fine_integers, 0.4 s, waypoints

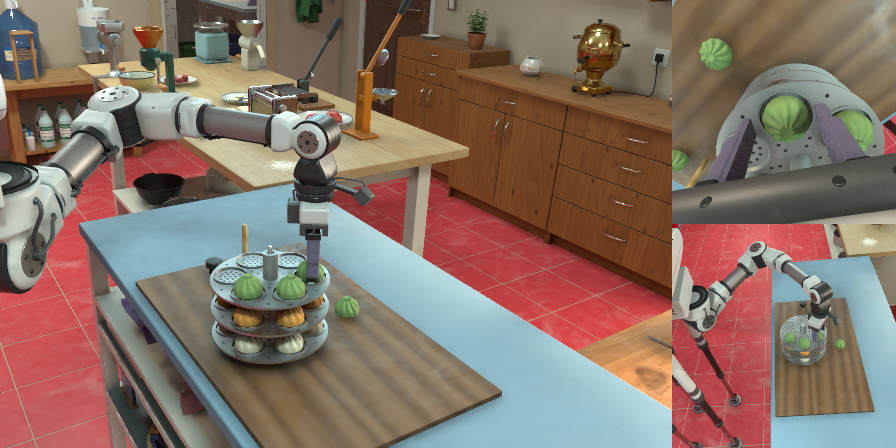R 714 -82 170, -1 -1 -100, -61 -79 1, 60. Base. Camera 68 -922 706, 58 71 -40, 78 -62 4
71420,-8198,17009,29627,-10136,-80,5973,0,0,0

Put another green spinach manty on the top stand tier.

78110,-7167,17891,29636,-10132,-44,5973,-2,2,1
